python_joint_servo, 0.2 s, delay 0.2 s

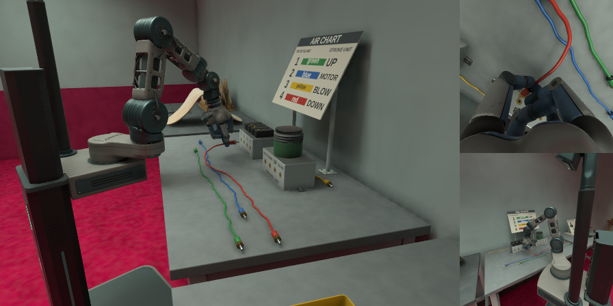R joints 58 -71 6 127 12 36 -62, 496 -126 71, 22 -13 -97, 40 91 -3, 0, tips 0 -16 156, -15 0 128, 0 -1 148, 23 0 97. Torso joints 583. Base. Camera -270 -1094 420, 60 74 -31, 77 -63 -1
arm.servo_j([1.019, -1.234, 0.102, 2.216, 0.209, 0.623, -1.082])
arm.gripper.move(0.000)
arm.move_thumb(0.000, -0.016, 0.156)
arm.move_index(-0.015, 0.000, 0.128)
arm.move_middle(0.000, -0.001, 0.148)
arm.move_ring(0.023, 0.000, 0.097)
torso.move(0.583)
base.move(0.000, 0.000, 0.000)

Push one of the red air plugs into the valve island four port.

arm.servo_j([1.041, -1.156, 0.214, 2.170, 0.178, 0.545, -1.050])
arm.move_thumb(0.000, 0.007, 0.140)
arm.move_index(-0.018, 0.000, 0.125)
arm.move_middle(0.000, -0.008, 0.146)
arm.move_ring(0.023, 0.000, 0.098)
